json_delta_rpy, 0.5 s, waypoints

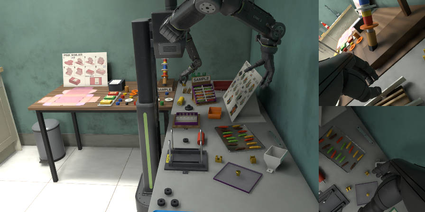R 421 -358 377, -70 -12 -71, 70 12 -71, 81, tips 13 -10 103, 18 89 104, 3 90 105, -11 90 102, -24 88 86. L 78 582 68, -9 0 -100, 100 -3 -9, 12, tips 13 -27 104, 20 -52 105, 5 -52 105, -8 -34 56, -18 -33 50. Base. Camera 178 -1492 716, -13 92 -37, 99 12 -6

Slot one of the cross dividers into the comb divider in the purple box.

{"right": {"position": {"x": 0.0, "y": -0.1, "z": -0.1}}, "left": {"position": {"x": -1.3, "y": -0.5, "z": -40.4}, "rotation": {"roll": 0.4, "pitch": -1.5, "yaw": -0.5}, "thumb": {"thumb_x": 0.1, "thumb_y": 0.5, "thumb_z": 0.0}, "index": {"index_x": 0.0, "index_y": -0.1, "index_z": 0.0}, "middle": {"middle_x": 0.0, "middle_y": -0.1, "middle_z": 0.0}, "ring": {"ring_x": -0.1, "ring_y": 0.1, "ring_z": -0.8}, "little": {"little_x": -0.3, "little_y": -0.5, "little_z": -0.5}}, "base": {"forward": -0.2, "left": 0.0, "turn_left": 0.0}}
